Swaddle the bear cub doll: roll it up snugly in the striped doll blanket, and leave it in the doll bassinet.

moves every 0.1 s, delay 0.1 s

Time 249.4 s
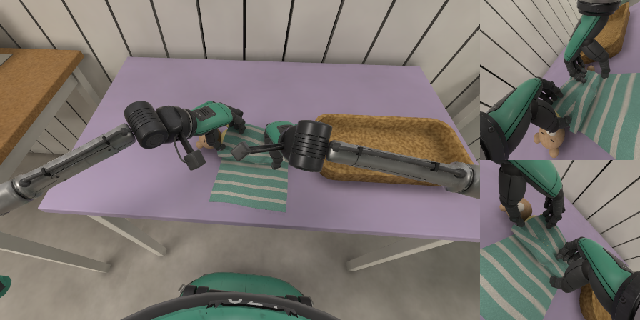C557 R519614325501600504486496599041t515519625i522573625m503577624r487575621l473577610e604562269 L492607337521595521429530437046t515480625i522421626m502418624r488426621l472423609e394575265

R505500475497486501500e518490486 L499527480484492513500t501486497i499505499m503514500
R505493470498487501500e519489483 L499525478484493513500
R505491468499487501500m500501500 L498527474483494513500
R504491472499488500500 L498525467484497511500
R504494478499490500500 L498523460486499508500e499502497
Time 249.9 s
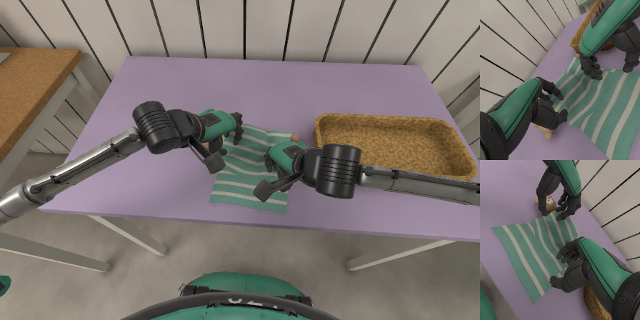C557 R521614310500600501463499593039t515519625i521574625m504573626r487575621l473577610e612557260 L490608330506599512436513424042t516466622i520429624m494390622r488427621l472426609e397577266

R502496488m500501499 L498521456487499506500e495500493
R501498496499498500500 L497517456
L497514460489500505500
L497514467489500505500
L499507484
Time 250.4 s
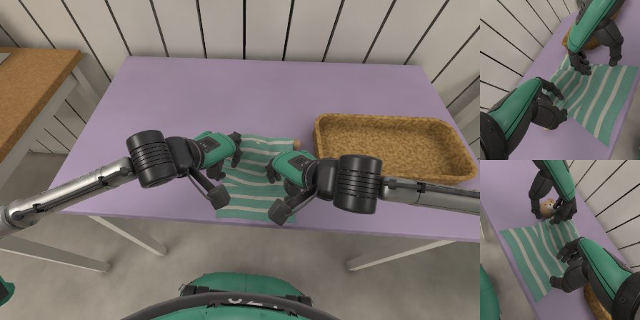C557 R521612305500600500456500590040t515519625i521574625m504574625r487575621l473577610e614556258 L489612311502600505439506421028t516466621i520429624m503417626r488427621l472426609e393577260

Lt499515503i501497501m500503500r500498500l500497500
hold
hold
Li500499500
hold
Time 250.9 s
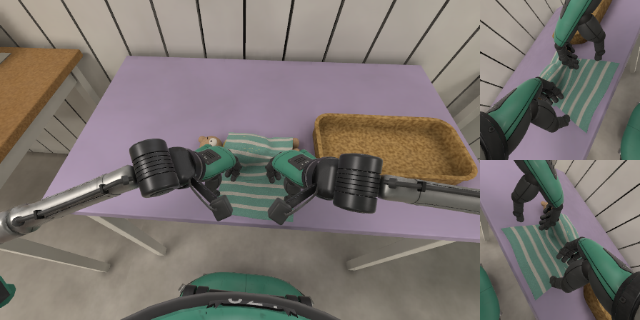C557 R521612305500600500456500590040t515519625i521574625m504574625r487575621l473577610e614556258 L489612308500600500438500421039t515480624i521426625m504426625r488426621l472423609e394577261

hold
hold
hold
hold
hold
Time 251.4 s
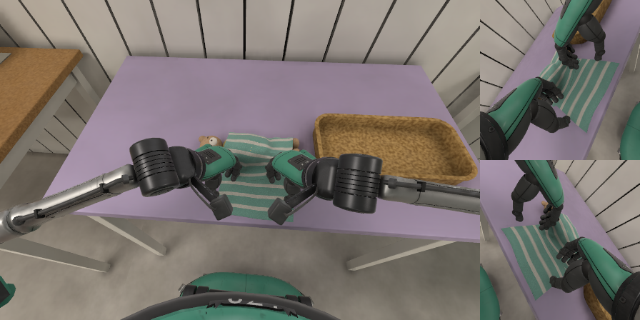C557 R521612305500600500456500590040t515519625i521574625m504574625r487575621l473577610e614556258 L489612308500600500438500421040t515480624i521426625m504426625r488426621l472423609e394577261

hold
R501503493501500501500 L501503495501500499500
R501506487502500501500 L501507489502500499500
R501508482502500501500 L501510485502500498500
R500508482503500501500 L501511485502500498500
R500510485 L501512489502500498500
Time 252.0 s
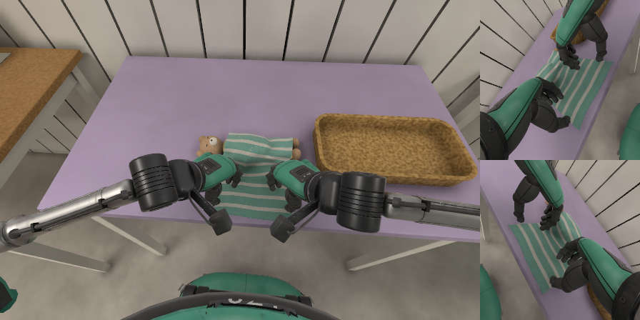C557 R522615299499600503456497590040t515519625i521574625m504574625r487575621l473577610e616557253 L489616304502600503438504421040t515480624i521426625m504426625r488426621l472423609e392577256

R500511489501500501500 L501511493
R500512495 L500511497
R500511498 L500510499
R500507500 L500507500
hold
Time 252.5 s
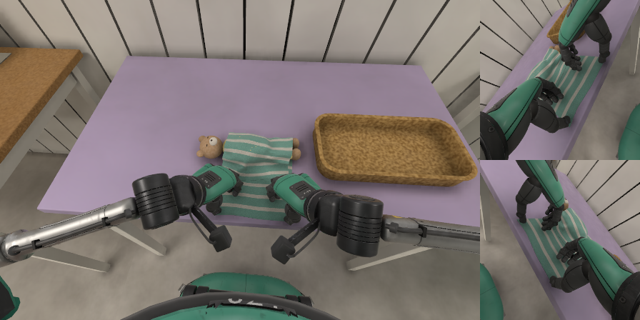C557 R522620296498600504456495590040t515519625i521574625m504574625r487575621l473577610e616559251 L490620302503600504438505421040t515481624i521426625m504426625r488426621l472423609e391578254

hold
hold
R500501502t501505500i500496500m500496500r500495500l500497500 L501503502t500495500i500504500m500505500r500505500l500505500
R499502503 L501502503
R499502504t500505500i500496500m500496500r500495500l500497500 L502502504i500504500m500505500r500504500l500505500
R499502504t500505500i500496500m500496500r500495500l500497500 L502502504t501495500i500504500m500505500r500504500l500505500
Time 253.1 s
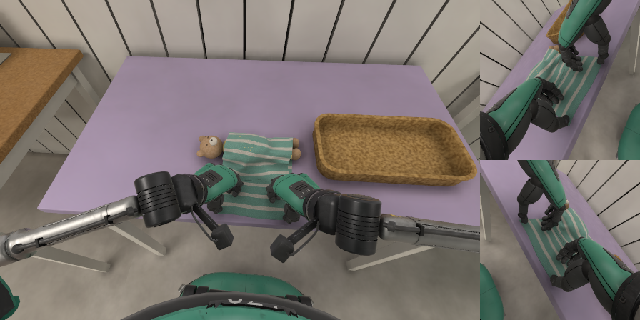C557 R521620297498600504456496590033t515523625i521570625m504570625r487570621l473574610e615560252 L490620303503600504438505421032t515478624i521430625m504431625r488430621l472428609e392578255

R499502505t500505500i500496500m500496500r500496500l500497500 L502502504i500504500m500505500r500504500l501505500
R499502505501500500500t500505500i500496500m500496500r500495500l500496500 L502502503t500496500i500504500m500505500r500504500l501505500
R499502504t500505500i500496500m500496500r500496500l500495500 L502502503t500495500i500504500m500505500r500504500l500505500
R499502504t500506500i500496500m500496500r500496500l500495500 L502502503t500495500i500504500m500505500r500504500l500505500
R499502504t501506500i500495500m500496500r500495500l500495500 L502502504t501495500i500504500m500505500r500504500l500505500
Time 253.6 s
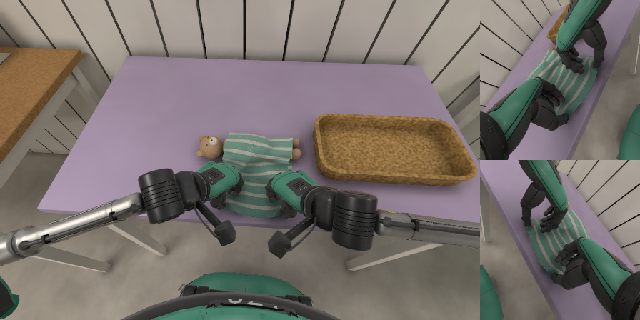C557 R521620298498600504456495590020t514528625i521564625m504564625r487563621l473567610e615560253 L491620304503600504438505421020t514472624i521436625m504439625r488437621l472436609e393579256

R499502505t501506499i500495500m500496500l500494500 L502502504t501495500i500505500m500505500r500504500l500505500
R499502504t500506499i500495500m500496500r500495500l500494500 L502502504t501495500i500505500m500505500r500504500l500505500
R499502504t500505500i500495500m500495500r500495500l500494500 L502502504t500495500i500505500m500505500r500504500l500505500
R499501504i500495500m500495500r500495500l500494500 L502502504t500495500i500505500m500505500r500505500l500506500
R499501504t500503500i500495500m500495500r500495500l500494500 Lt500495500i500505500m500505500r500505500l500506500
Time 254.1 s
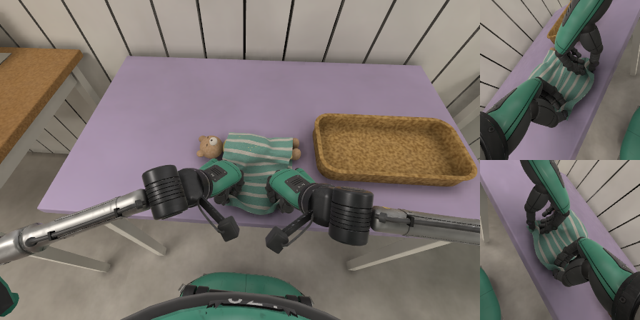C557 R520620300498600505456495590005t515536624i521556625m504557625r487555622l472558610e614561254 L492620305503600504438505421006t515466625i521444625m504447625r488443621l472444609e395580257

Rt500505500i500495500m500495500r500495500l500494499 L501502502t500495500i500505500m500505500r500505500l500506500
R500500502i500494500m500495500r500495500l500494499 L501501502t500494500i500506500m500505500r500505500
R500496503498499499500t500505500i500494499m500495500r500495500l500495500e500494506 L500496504499499501500t500494500i500506499r500505500l501503500
R500490505496498499500t500507499i500494498m500495499 L500491505497498502500t501493500i500506499r500505500
R500484508495497499500t501506499i500496499m500499499 L500485507495497502500t501491499
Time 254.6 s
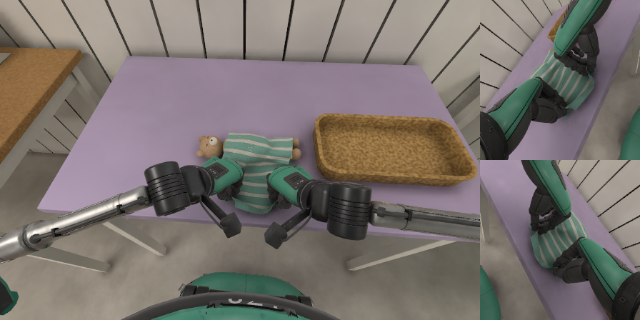C557 R520619301499600502455498589000t515538626i521551626m504551626r487548622l472550609e614559256 L493619307502600502439503420000t515462626i522449626m503451627r487451622l473451610e396581258

R500481508494497499500t501511497i499493498m500497499 L501481507494497502500t501491497i499505498m501504498
R501482507494497499500t501516494i499490496m500496497 L500482507494497502500t501484494i498508497m501505497
R500485505495498499500t502519493i498489496m501495498 L500485505495498501500t502480492i498511496m501507496
R500491503497499500500i498489496 L500492503497499501500m501506497
L500496501
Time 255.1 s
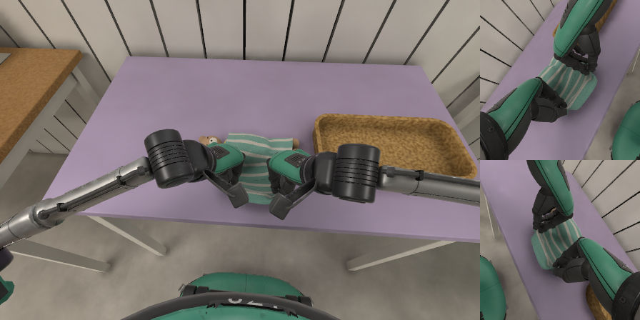C557 R520611304500600493451506587000t514538625i521550626m504550626r487547622l472549609e613555260 L493611309500600493443494418000t514462626i521450626m504452626r488453622l473451610e400581264

hold
hold
hold
R500493507497500500500 L500495508497500500500
R501486516494500500500 L501490517493500500500
R502479528491500500500 L501487521492500500500
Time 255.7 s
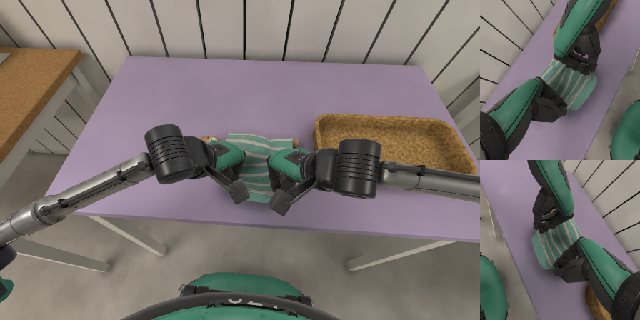C557 R520609306499600491451508587000t514538625i520550626m505550626r487547622l472549609e613553262 L493610311500600490443492418000t514462626i521450625m504452626r488453622l473451610e402581267

R502478536489500500500 L501489521493500501500
R501479542489500500500 L501489523493500501500
R502485544489500500500 L501489527491500501500
R502494544488500500500e479494526 L501491530490499501500
R502503541488500500500 L501494531490499501500
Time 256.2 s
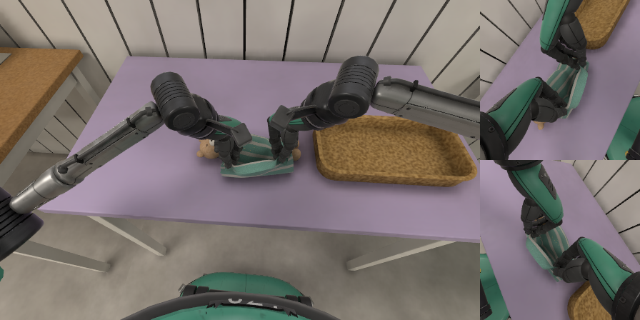C557 R521600324499596472451524584000t514538625i520550626m505550626r487547622l472549609e605549274 L493604322499597476443479421000t514462626i521450625m504452626r488453622l473451610e410579278

R502509537490500500500 L501498529491500500500
R502513531491500500500 L501502526491500500500
R501515525493501500500 L501504523492500500500
R501516520495501500500 L500505520494500501500
R501514517 L500504517496500501500
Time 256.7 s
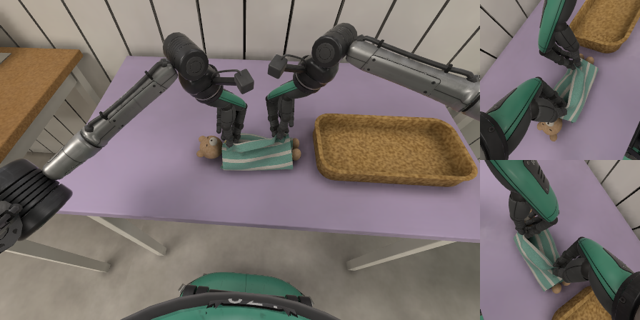C557 R521605339498590456451538579000t514538625i520550626m505550626r487547622l472549609e594551282 L494604335498592460443466425000t514462626i521450626m504452626r488453622l473451610e419576285

R501511513m500496498 L500504513498500500500t502480493i499509496l500499500
R500505507505500500500t502510496i500497499m499502499r499507501l499506501 L500502507502500499500t502489496i500502499m500498499r499493501l499495500
R500501501509500500500t501493499i501512501m499515500r499518502l498515501 L500500501507500499500t501506499i500487501m500490499r499484501l498482501
R500498498511500500500t501482499i500520501m500520500r499527501l500523500 L500499497511500500500t501517499i499479501m500479501r500473502l499478501
R500498497511500500500t501479500i500522499m500515500r500519500l502521499 L501499497512500500500t501521499i499477499m500477500r500482500l500484500
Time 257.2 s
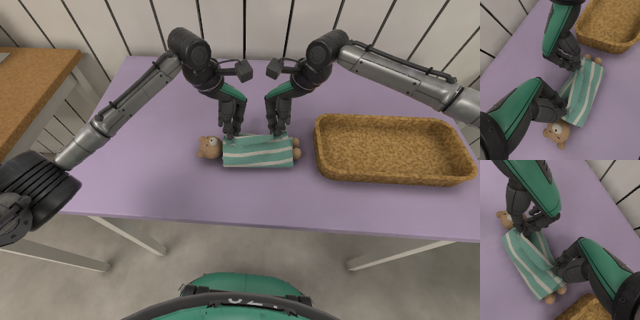C558 R522609344498592462451533581006t515537624i521556626m504559625r486560623l471560611e594552281 L494605339498593463443468424004t515463625i521444626m504445625r487441623l471439610e418576285

R500499498511500499500t500486500i500514499m500511500r501510498 L500500498511500499500t500514500i500486499r501492498l501489499
R500500498511500499500t500495500 L500500498510500499500r501496498l501493499
R500500498511500500500e511498492 L500500498510500499500t500501500e488501492
R500499498511500500500 L501500497511500499500
R500498498512499500500 L500500497511500500500
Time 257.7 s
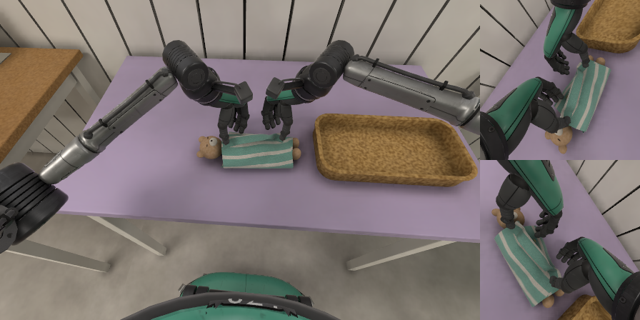C558 R522609344499598480452517586040t515519624i521575626m504574625r487575621l473577609e600552277 L494605339499598481443484420041t515481624i521426626m504425626r488425621l472423610e413578281

R500499497511499500500 L500500497511500500500
R500500497511500500500 L500500498510500499500
R499500499510500500500 L500501499510500499500
R500502506507500499500 L500501507
R500504514 L501502515
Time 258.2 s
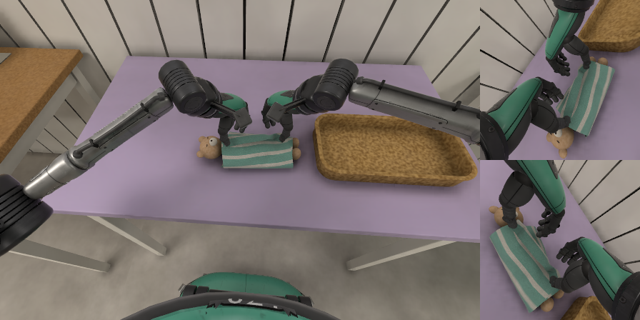C557 R522609344500600499451501587040t515519624i521575626m504575625r487575621l473577609e603553274 L494606339500600499443500418040t515481624i521426626m504425626r488425621l472423609e409579277

R501508518 L501502521
R501511519 L501503522
R501513517 L501503522501500500500
R501512514t500498500i500502500m500502500r500502500l500503500 L501504521
R501500512t500492500i500508500m500508500r500508500l500508500 L500507520
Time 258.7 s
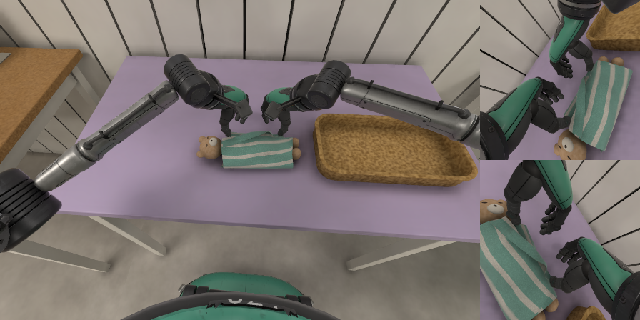C558 R522613353500600500451500587040t515519624i521575626m504575625r487575621l473577609e598555277 L495607349500600500443500418040t515481624i521426626m504425626r488425621l472423609e414578281

R500484510t500487500i500513500m500513500r500513500l500513499e498491506 L501510519
R497465506t500484500i500516500m500516500r500516500l500513498e501484507 L500512518
R495457501501502500500t500483500i500516500m500517500r500517500l500513496e502482506 L498509516
R490465493503507501500t500483499i500513500m500517500r500517500l499513494 L490494513
R485480485505514501500t500487498i500509499m500513499r501510500l499510495 L481476509
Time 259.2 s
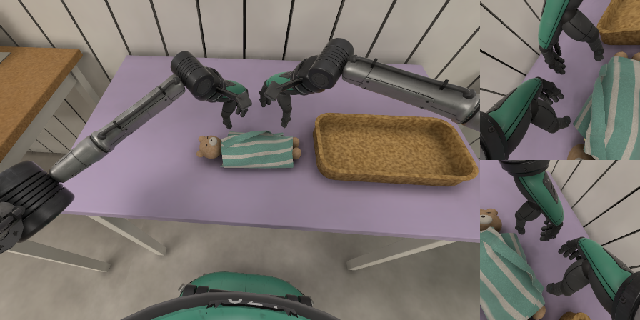C558 R521601356500600501453499588084t515498625i521597626m504597626r487597622l473596606e598549279 L494612358500600500443500418040t515481624i521426626m504425626r488425621l472423609e417577284

R480493479506517501500i500507498r500507500 L470464506
R477498476507518502500r500503500l500502499 L462462502
R476501475507518502500 L453469497499501500500
R476501475507518502500 L448478492499502500500
R476500476506518502500i500503499 L444484488499503500500
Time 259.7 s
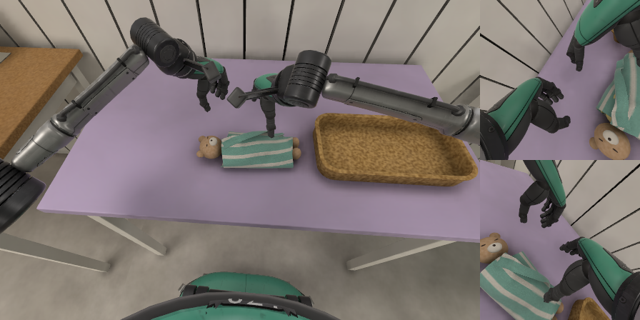C558 R511598345499599512481488597096t515488623i521603625m504606625r487607622l472604602e593555281 L476596360500600500442500418040t515481624i521426626m504425626r488425621l472423609e403570281

R478500477506517502500e476511510 L444486487
R482500482505513501500 L445487488499502500500
R488500487504509500500 L449488489499502500500
R494500493 L460490491e475479479
L472493494
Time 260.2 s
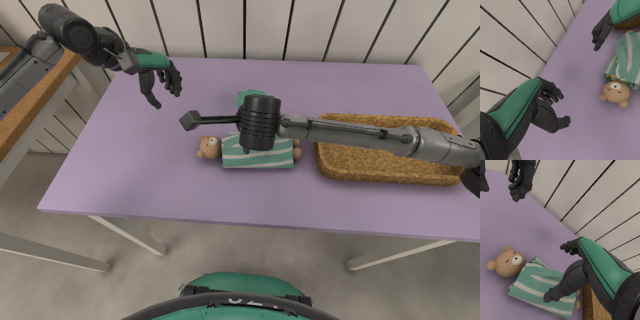C558 R502598337501598521504479598096t515488623i521605624m504606625r487607622l472604602e584559284 L449589354501600500439501421040t515481624i521426626m504425626r488425621l472423609e386561268

L485496497
hold
L500500500500501500500
hold
hold
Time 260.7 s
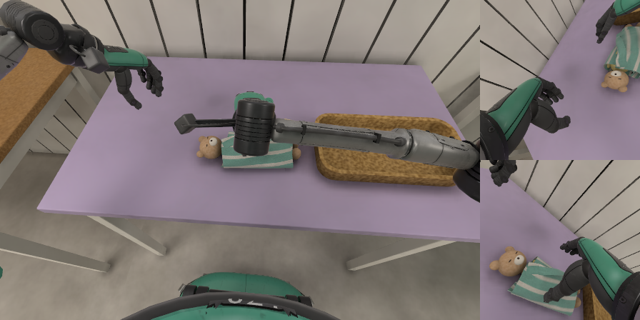C558 R502598336501598521504479598096t515488623i521605624m504606625r487607622l472604602e584559284 L444588353500600500438500421040t515481624i521426626m504425626r488425621l472423609e384559266

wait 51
Rt500496498i500506497m500502499r500501499
Rt498488494i500514493m500510495r500506497l500503498
Rt500481488i500520487m500514491r500511494l499509494
Rt500482488i500520486m501520486r500518487l498516486
Rt499489490i500512489m501514489l498516485
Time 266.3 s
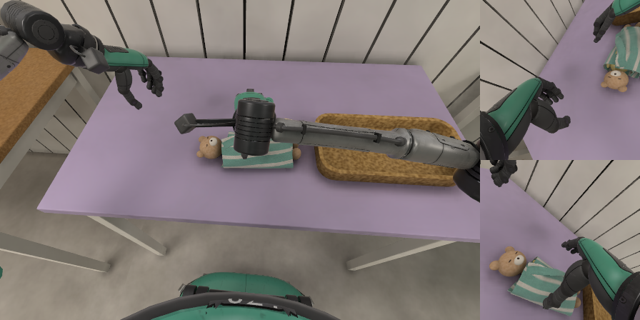C558 R502598337501598521504479598096t515471614i521621616m504618618r487615617l471611598e584559284 L444588353500600500438500421040t515481624i521426626m504425626r488425621l472423609e384559266

Rt500495494i500506493m500509493
Rm500503497r500507495
Rr500505496l500503496
R500501497
R498503489
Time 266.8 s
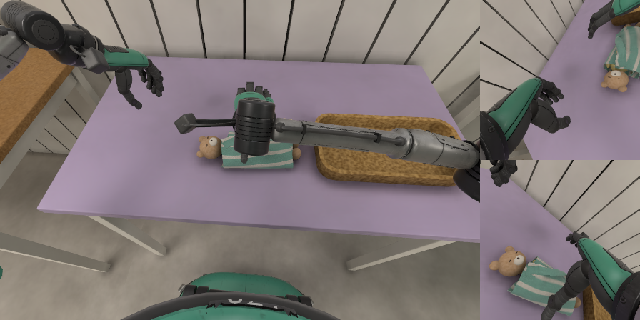C558 R502598337501598521504479598096t515464606i521629607m504630608r487631605l470624584e584559284 L444588353500600500438500421040t515481624i521426626m504425626r488425621l472423609e384559266

R495506478
R492509466500500501500
R491511457e494512496
R490512453e492513497
R491513457e490513497
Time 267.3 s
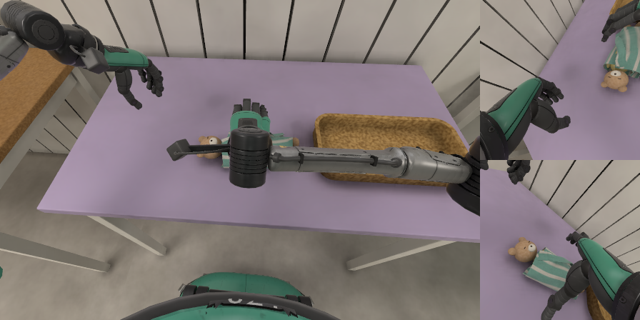C558 R499602322501598521505479598096t515464606i521629607m504631608r487631604l470624584e582565283 L444588353500600500438500421040t515481624i521426626m504425626r488425621l472423609e384559266

R493515467e491513496
R495517478e494510496
R498520488
R500519497
R501513505
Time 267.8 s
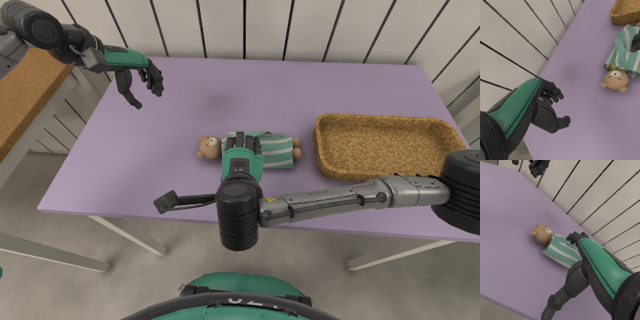C557 R496611309501598521505479598096t515464606i521629607m504631608r487631604l470624584e580570280 L444588353500600500438500421040t515481624i521426626m504425626r488425621l472423609e384559266

R501506511
R501502514
R501501515
R501500516
R501500516
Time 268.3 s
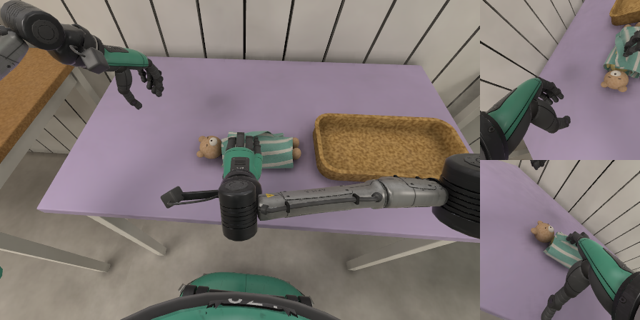C558 R496614315501598521505479598096t515464606i521629607m504631608r487631604l470624584e580569280 L444588353500600500438500421040t515481624i521426626m504425626r488425621l472423609e384559266

R502500517e501494504
R503500517
R503501518
R503502518500500500500
R504503519
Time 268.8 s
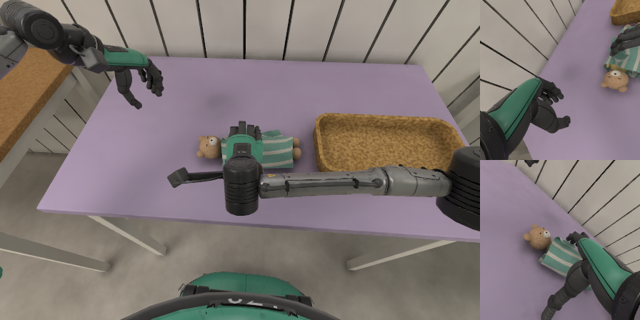C558 R497614324501598521505479598096t515464606i521629607m504631608r487631604l470624584e581567281 L444588353500600500438500421040t515481624i521426626m504425626r488425621l472423609e384559266

R505503519
R506503519
R506503519
R506502518e502494502
R505502515
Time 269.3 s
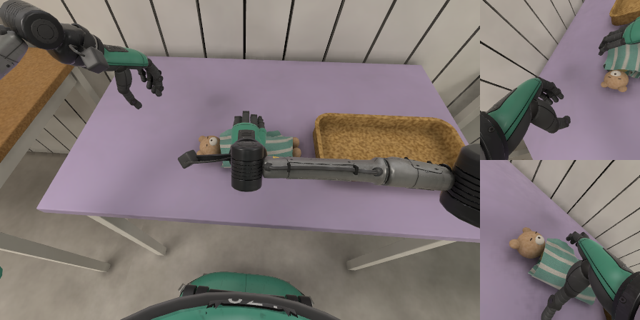C558 R500616333501598521505479598096t515464606i521629607m504631608r487631604l470624584e582566282 L444588353500600500438500421040t515481624i521426626m504425626r488425621l472423609e384559266

R503501509
hold
hold
hold
R503502498t500503504i500496504m500496504r500496504l501496505
R505503497t500509508i500491508m500490508r500490508l502491509
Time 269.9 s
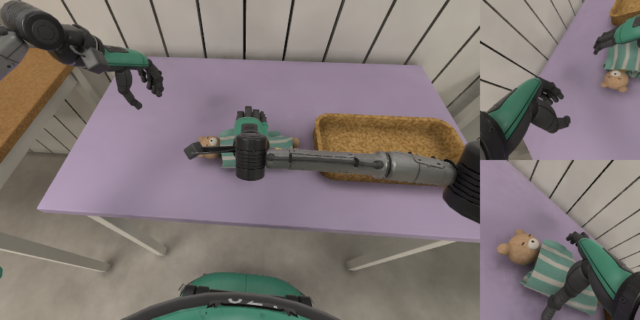C557 R501617337501598521505479598096t515464606i521629607m504630608r487631604l470624585e583565282 L444588353500600500438500421040t515481624i521426626m504425626r488425621l472423609e384559266

R505503497t500511509i500489509m500488510r500488510l502489511
Rt500510507i500488509m500488509r500488509l501490509
Rt500507504i500488508m500488508r500488508l500490508
Rt500505503i500488508m500487507r500487507l500490507
Rt500504502i500488506m500487504r500487504l500490506
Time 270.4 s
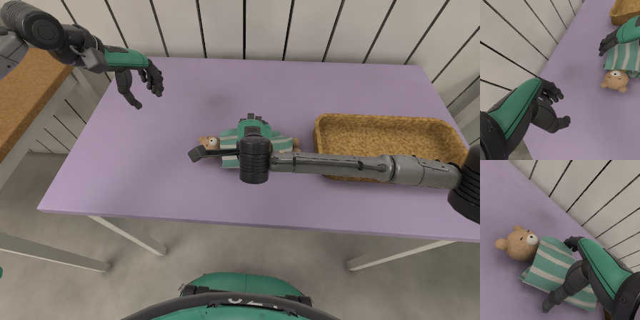C557 R503618336501598521505479598096t515478618i521612621m504612622r487613619l472608600e584565281 L444588353500600500438500421040t515481624i521426626m504425626r488425621l472423609e384559266

Rt500505503i500488504m500488502r500488502l501490505
Rt500508504i500489502m500489500r500489500
Rt500509504i500490500m500488500r500488500l500498501
Rt500512503i500490499m500488500r500488500l500499501
Rt500511502i500489500m500488500r500487500l500495502
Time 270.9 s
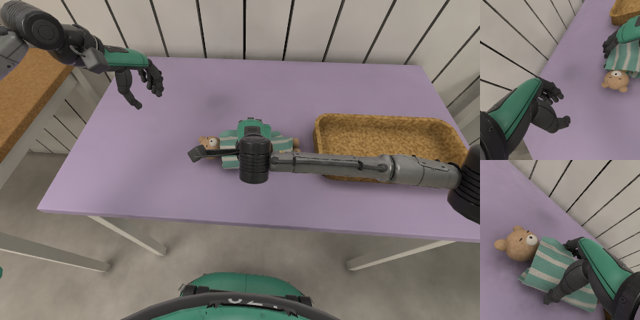C558 R503618336501598521505479598091t515488623i521595625m504593625r487592621l472597606e584565281 L444588353500600500438500421040t515481624i521426626m504425626r488425621l472423609e384559266

Rt500499500i500487500m499500500r500495500l500493503
Rt500509503i500492501m500494500r500495500l500490502
Rt500518505i500489500m500493499l500491501
Rt501527506i500486500m500492499
Rm500491499
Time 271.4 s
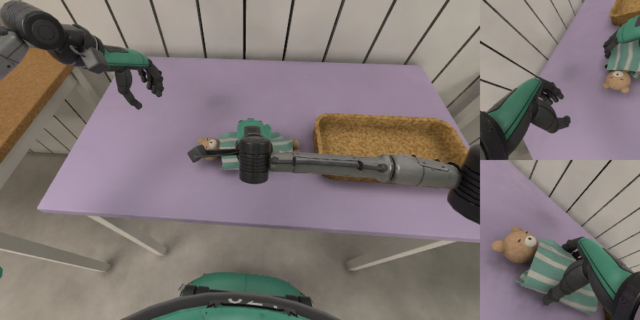C557 R503618336501598521505479598092t515485622i521592625m504591626r487586622l472584609e584565281 L444588353500600500438500421040t515481624i521426626m504425626r488425621l472423609e384559266

Rr501498500
hold
hold
hold
R500491500
R500480500
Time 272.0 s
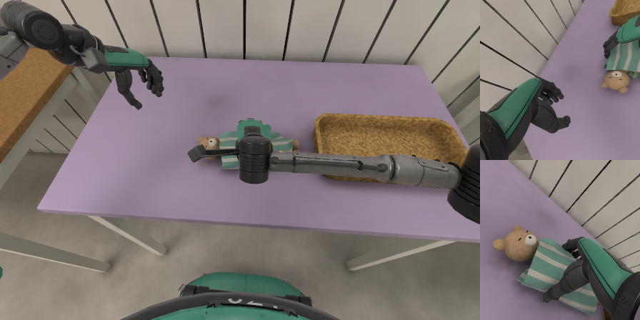C558 R503617336501598521505479598089t516488623i521593625m504592626r487586622l472583609e584565281 L444588353500600500438500421040t515481624i521426626m504425626r488425621l472423609e384559266

R500464501
R503455500r500498500e505482507
R513453500e514478504
R527460499e525479496
R541476498e536485483
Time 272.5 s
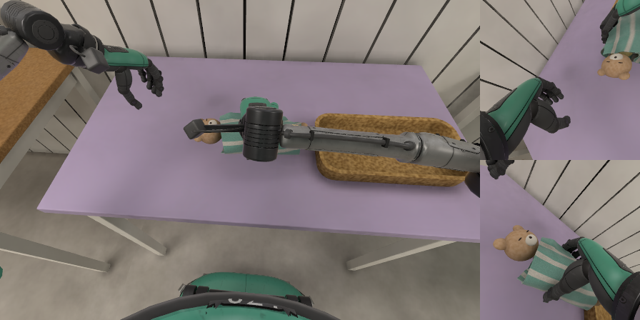C558 R508597336501598521505479598089t516488623i521593625m504592626r487586622l472583609e590557282 L444588353501600500438500421040t515481624i521426626m504425626r488425621l472423609e384559266

R550490497e542487474
R554499497499501500500e544488467
R555500497e541487464
R554500498e538485460
R554500497e535484458
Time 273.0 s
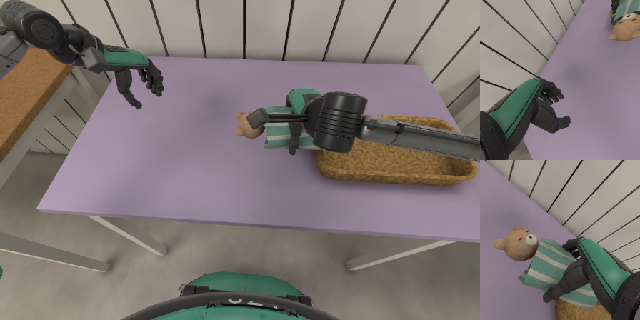C558 R534595334501598520505479598089t516488623i521593625m504592626r487586622l472583609e611550265 L444588353500600500438500421040t515481624i521426626m504425626r488425621l472423609e384559266

R554500497e530482457
R554501497e527482456
R554500498e522480456
R554501497500501499500
R555500497
